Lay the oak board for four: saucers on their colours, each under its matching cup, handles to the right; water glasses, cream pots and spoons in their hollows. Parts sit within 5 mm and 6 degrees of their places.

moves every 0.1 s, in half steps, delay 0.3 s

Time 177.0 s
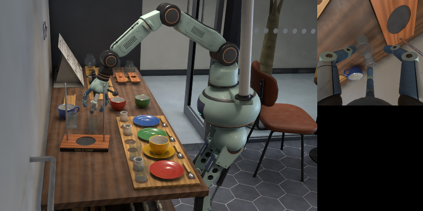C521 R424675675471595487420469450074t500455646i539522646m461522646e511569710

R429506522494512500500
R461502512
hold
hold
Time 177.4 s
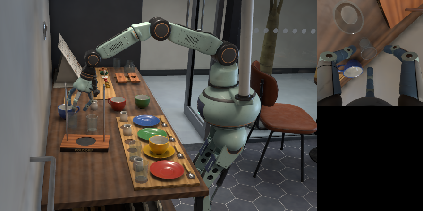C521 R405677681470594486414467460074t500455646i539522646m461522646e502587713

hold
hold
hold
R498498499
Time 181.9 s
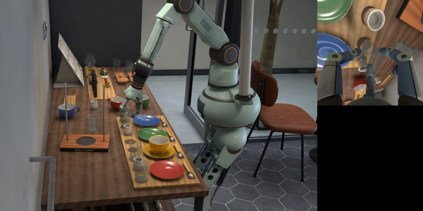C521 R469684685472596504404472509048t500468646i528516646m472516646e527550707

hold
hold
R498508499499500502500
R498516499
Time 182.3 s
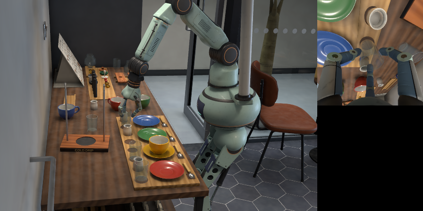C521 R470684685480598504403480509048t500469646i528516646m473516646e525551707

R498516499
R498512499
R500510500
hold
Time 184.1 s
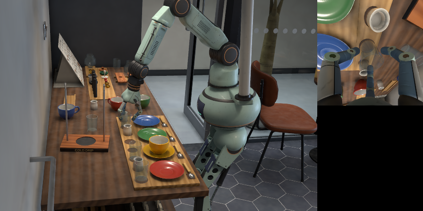C521 R469688685479598503403479509063t500461646i534520646m466520646e523554706

R494450508498500499500
R482434524
R467430543498504496500t500505500i495498500m504497500
R451452558498506493500
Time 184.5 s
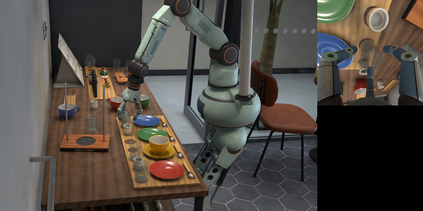C521 R469684685479598503403479509070t500457647i538521647m463522647e526550708

R439478572498506493500t500505500i495497500m505497500
R437504575498508493500t500501500m502499500
R436518576498508493500t500506499i492495498m508495498
R436526576498508493500t500503500i496498499m504497499
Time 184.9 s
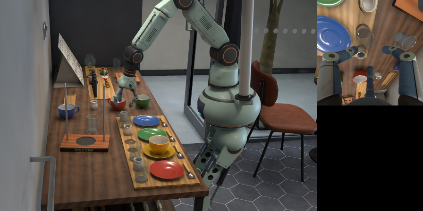C521 R461672696483598502402483512062t500461647i534520647m466520647e526547717

R437528575499508492500t500508498i491495497m510494497
R437528575501506493500t500499501i502501501m498501501
R438528573500506494500
R437528575500508494500t500496501
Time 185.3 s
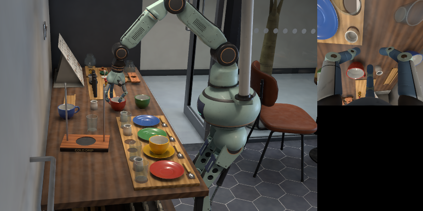C521 R446676713489599500402489519050t500466646i528516646m472516646e515557725

R436528576500508494500
R437528575500508494500m499501500
R439528572500508494500
R447524563500506494500
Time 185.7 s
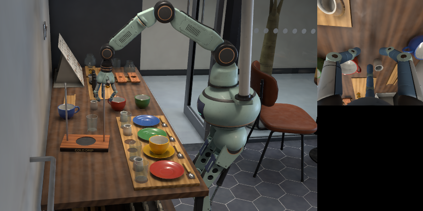C521 R433682729495600500403495524053t500465647i530517647m470517647e505571734

R457518548500504497500
R475510526
hold
R500498500
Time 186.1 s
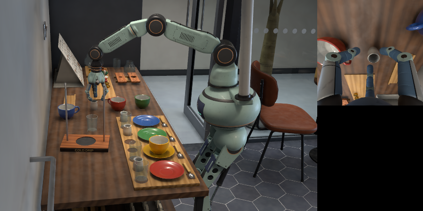C521 R420687744500600499404500529054t500464647i530517647m469518647e498590741

R500498500500500500500
hold
hold
R500518500
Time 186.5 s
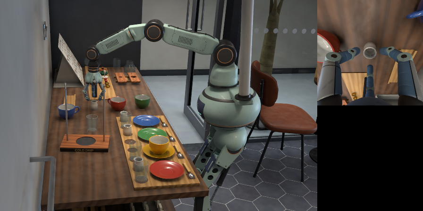C521 R419688746500600499404500529054t500464647i530517647m469518647e498591742

R498534499502502501500
R497542500
R500538500t500506500i495497500m505497500
R502528501t500512500i489494500m511494500
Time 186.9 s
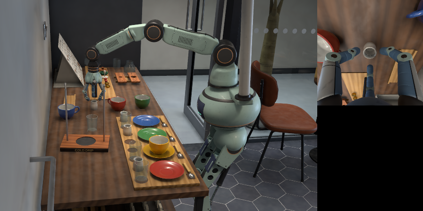C521 R419691746500600499404500529055t500464647i530517647m469518647e498594741

R500514500t500512500i489494500m511494500
R500506500t500509500i493496500
R500502500t500502498i496497497m503498497
Rt500507496i490494494m509495495
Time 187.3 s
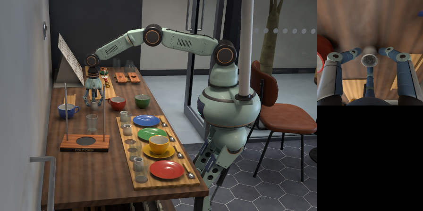C521 R418698746500600500405500530040t500472647i524514647m476514647e497598742

Rt500511494i485490491m514491492
Rt500507497i491494496m509495496
hold
Rm508496497
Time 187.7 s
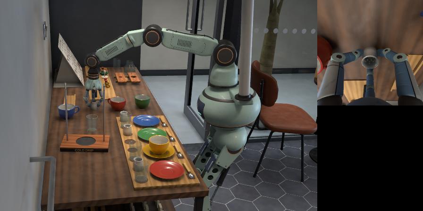C521 R418698746500600500405500530035t500474646i522513646m478513646e497598742

hold
R502484494
R507458485
R520442464
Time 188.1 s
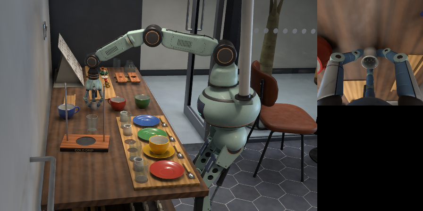C521 R418698746500600500405500530035t500474646i522513646m478512646e497598742

R534442435
R544454414501502498500i492493496
R549470408
R552480405498502499500t500508497i491493496m509496497
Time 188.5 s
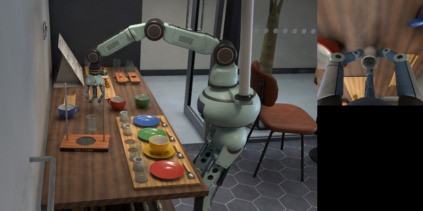C521 R423688738499600500405499530035t500474646i522513646m478512646e500584737

R553484403498502499500i492493496m508496497
R553486403t500509496i490493495m509495496
R551488402500502500500t500508497i492493496m508496497
R553490400
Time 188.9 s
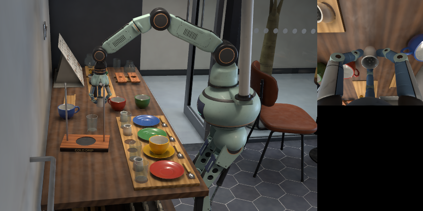C521 R434682717499600500405499532035t500474646i522512646m478512646e506572726

R551490402498502499500
R551488402498502499500
R552488405498502499500i490493496m508495497
R553488403498502499500i491494496m507495497
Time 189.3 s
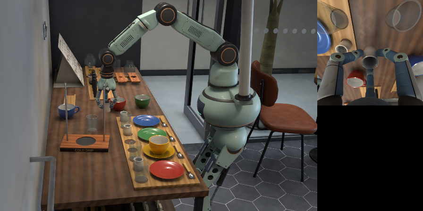C521 R445680695499600500406499533035t500474646i522512646m479513646e512565715

R551488402500502500500
R551488402500502500500
R551488402i491493496
R551490402498502499500
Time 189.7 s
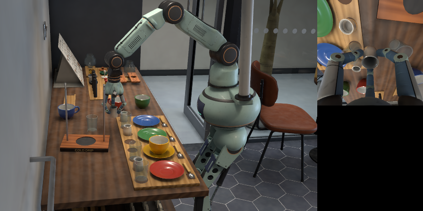C521 R457677673499600500406499535035t500474646i522512646m478512646e518561704

R551490402
R554494402500502500500
R553504403
R549522408498502499500
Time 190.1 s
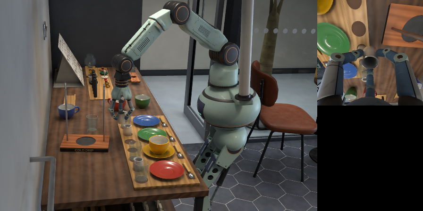C521 R468675651500600500407500536035t500474646i522512646m478512646e524561694

R544546417498502499500
R533564439
R518570466t500509497i490492495m509494496
R509554486t500510496i488491494m510493495
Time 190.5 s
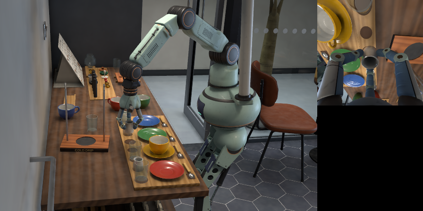C521 R479680631500600501407500537035t500474646i522512646m478512646e528567682

R501524498499502502500t500511496i486490494m512493495
R499504502t500510496i489492495m509494496
Rt500508497i492493496m507496497
hold
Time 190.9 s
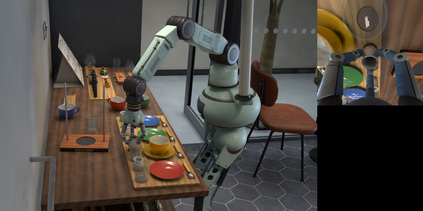C521 R482691626500600501408499538035t500474646i522512646m478512645e527575677

R500504500500500497500
R500514500501500496500
R500520500
R500518500
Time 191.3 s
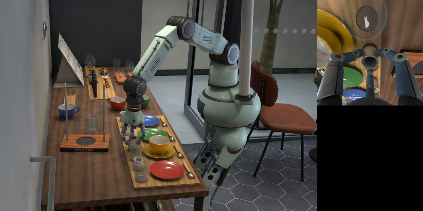C521 R482691626500600500408500538035t500474646i522512646m478512645e527575677

R500512500
R500506500
R500502500t500509497i490492495m508494497
R500502500t500510496i488491494m510493496
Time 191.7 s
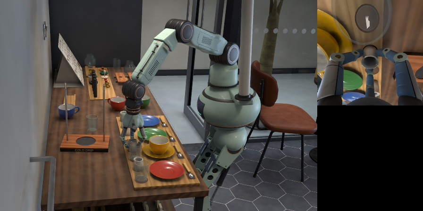C521 R482695626501600501408501538035t500474646i522512646m478512645e526578676

Rt500512495i487490493m511493495
Rt500508497i492493496m506496497
Ri491493496m507496497
Rt500504499i496496499m504498499
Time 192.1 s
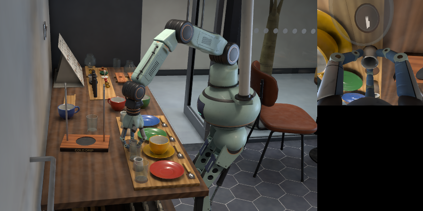C521 R482695626501600501408501538037t500473646i523513646m477513646e526578676

Rt500501500i499500500m501500500
Rt500498500i502501500m498501500
Rt500496500i503502500m497502500
Ri503502500m497502500
Ri503501500m497502500
Rt500498500i503502500m497502500
hold
R499484502t500498501i502502501m498502501
R500458503
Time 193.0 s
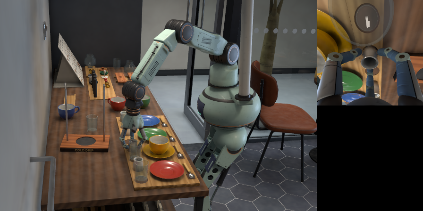C521 R482696626501600501408501538045t500469646i526514646m474515646e526578676

R499430510t500490501i509506501m491506501
R499412520t500490500i509505500m491505500
R495408540501502498500
R494422563501502498500
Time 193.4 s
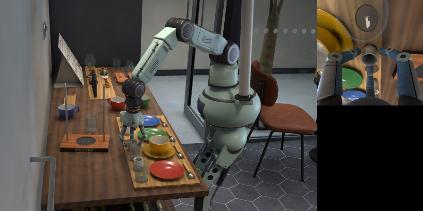C521 R482689627501600501408501538051t500467647i529517647m472517647e528572679

R491446582500502500500
R488472597
R483492604501504498500
R475504602
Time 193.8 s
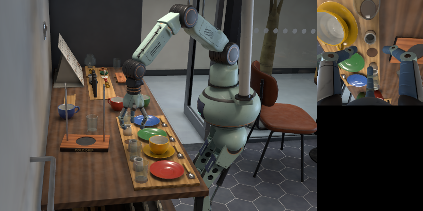C521 R481671638501600500408501539069t500457647i537521647m463521647e531557689

R460508594502502501500
R442510582502504501500
R422510565
R408512548500502500500
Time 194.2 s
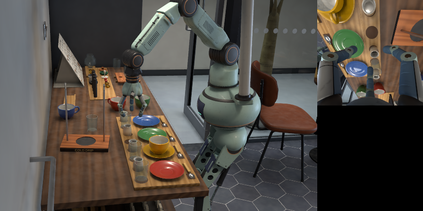C521 R476670660501600500409501541070t500457647i537521647m463521647e528552701

R400512531500502500500
R395510519502504501500
R394514510
R396520509500502503500
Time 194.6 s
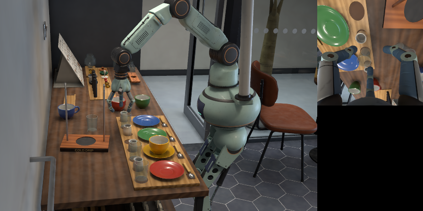C521 R458672673501600500410501543070t500457647i537521647m463521647e518560706

R410528508
R435536505499502502500
R463532500
R484516500500502503500
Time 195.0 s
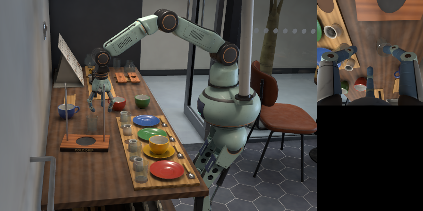C521 R435675676501600501411501545070t500457647i537521647m463521647e507580706

hold
hold
hold
R498518499
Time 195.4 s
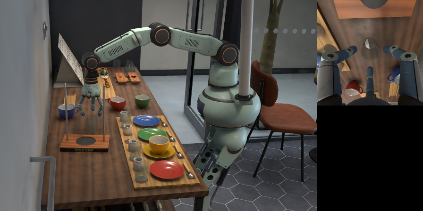C521 R428681677501600500411500546070t500457647i537521647m463521647e504588706

R500536497499500502500
R501542498
R502538501t500506500i495497500m505497500
R499528502t500512500i490494500m510494500
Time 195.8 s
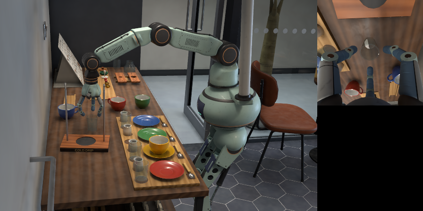C521 R428683676500600500411500546070t500457647i537521647m463521647e504590705

R500516500t500512500i490494500m510494500
R500508500t500512500i489494500m510494500
Rt500501499i499499499m501499499
Rt500505497i493496497m507496497
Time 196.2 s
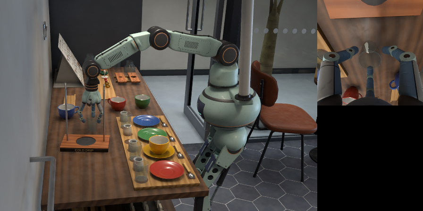C521 R428690676500600500411500546055t500465647i531518647m469518647e503594705

Rt500510495i487492494m514492494
Rt500512496i485491494m515491494
hold
R500494500
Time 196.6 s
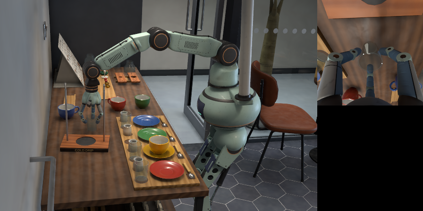C521 R428691676500600500411500546049t500468646i528516646m472516646e503594705

R501470498
R503442500
R513416500500504500500
R523404501500508500500
R543408499501512498500
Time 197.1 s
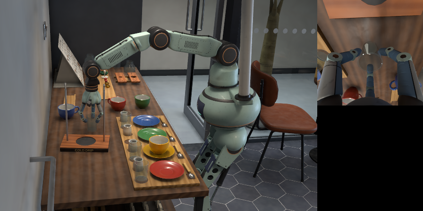C521 R428687676500600500411500546048t500469646i528516646m472516646e504589706

R564424499501514498500
R586452497500516500500
R602480494500516497500
R602496481500518497500
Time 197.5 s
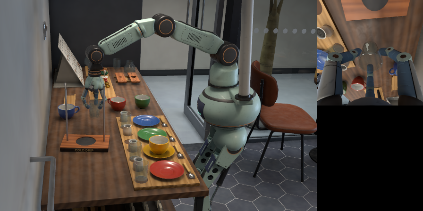C521 R435667676500600500415500552048t500469646i528516646m472516646e512569707

R596502463501518498500
R585504443501518498500
R572506427500518497500
R560512417500518497500
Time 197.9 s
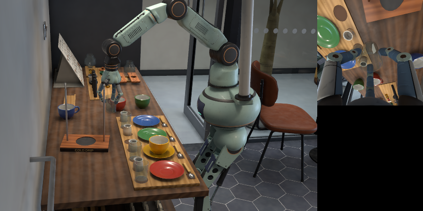C521 R457663673499600500422500563047t500469646i527516646m472516646e524553706

R551522415500516500500
R539548426500514500500
R531572442498514499500
R517578465498510499500
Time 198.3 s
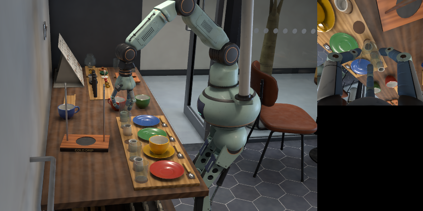C521 R472666657500600500432500573047t500469646i527516646m472516646e529553697

R506566487500506500500
R503538497
R501512498
hold
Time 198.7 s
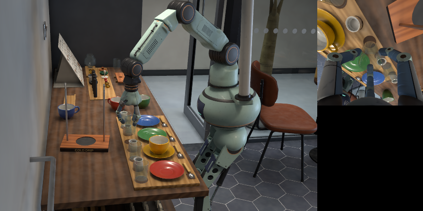C521 R478680646501600501438500579047t500469646i527516646m472516646e526562689

hold
R499508502
R499518502498500499500
R499520502
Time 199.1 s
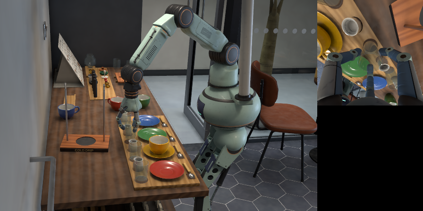C521 R478684646501600501439500579047t500469646i527516646m472516646e526563689

R500516500
R500510500
hold
hold
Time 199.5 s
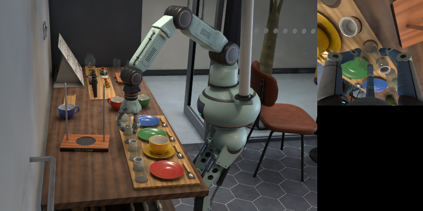C521 R478687646501600500439501579047t500469646i527516646m472516646e524566688

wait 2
R500502500t500506499i493496498m507496498
Rt500499500i499500500m501500500
Rt500498500i502501500m498501500
Rt500496500i504502500m497502500
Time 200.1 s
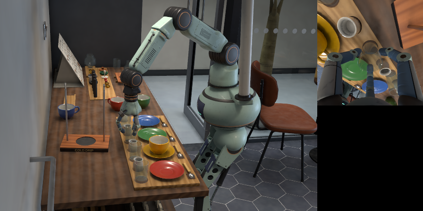C521 R478688646501600500439501579048t500469646i527516646m472516646e524566688

Rt500493500i506504500m494504500
Rt500493500i506503500
hold
hold
R499484502
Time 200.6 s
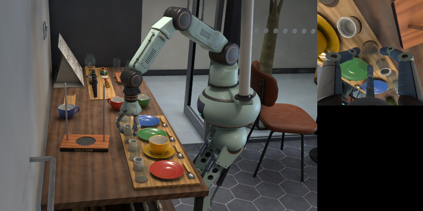C521 R478688646501600500439501579059t500462646i532519646m468519646e524566688

R496458505
R488442521500508503500i500500501
R473442548502520507500
R459454567502528510500t500488500i511507500m489506500
